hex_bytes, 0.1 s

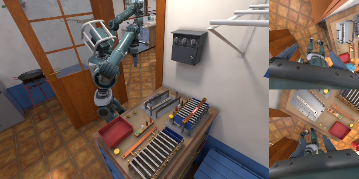R -22 352 827, 0 100 0, -8 0 -100, 56. L 30 235 1233, 0 100 0, 14 0 -99, 110. Base. Camera 1683, -5 57 82, 100 9 0

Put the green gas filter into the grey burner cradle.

80B8DE8D480380287FAD5800800800800800800000800800800
